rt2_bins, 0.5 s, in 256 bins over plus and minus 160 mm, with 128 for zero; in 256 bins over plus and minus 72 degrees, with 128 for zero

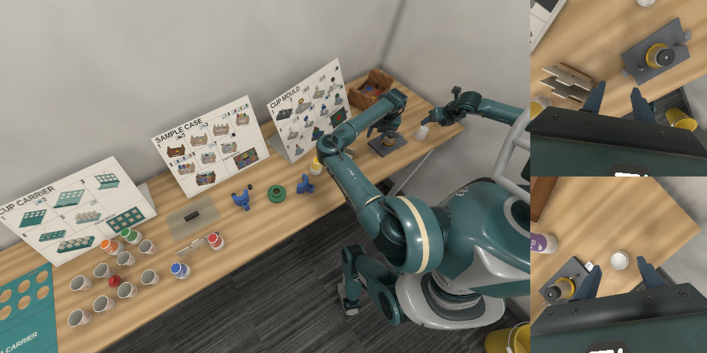R 580 -206 104, 42 -5 -91, -10 -100 1, 63. L 528 62 124, 10 -3 -99, -34 -94 -1, 45. Base. Camera -109 512 936, 52 3 -85, -8 -99 -8

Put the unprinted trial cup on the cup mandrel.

0 132 130 113 128 128 128 108 95 218 138 124 117 143 150 128 128 128
